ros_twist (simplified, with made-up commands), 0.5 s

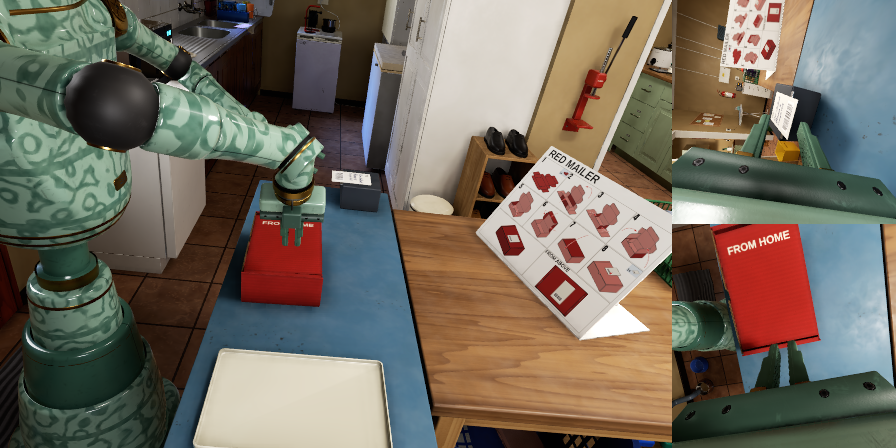R 507 -130 157, 2 30 -95, 100 2 3, 12. L 552 360 112, 92 -20 -33, -34 0 -94, 40. Base. Camera 522 -878 628, 8 86 -50, 99 -2 12

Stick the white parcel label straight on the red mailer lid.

right_twist: {linear: {x: 0.000, y: 0.000, z: 0.000}, angular: {x: 0.00, y: 0.00, z: 0.00}}
right_gripper: {position: 0.012}
left_twist: {linear: {x: 0.021, y: 0.019, z: -0.034}, angular: {x: 0.02, y: -0.09, z: -0.02}}
left_gripper: {position: 0.040}
cmd_vel: {linear: {x: 0.000, y: 0.000}, angular: {z: 0.000}}
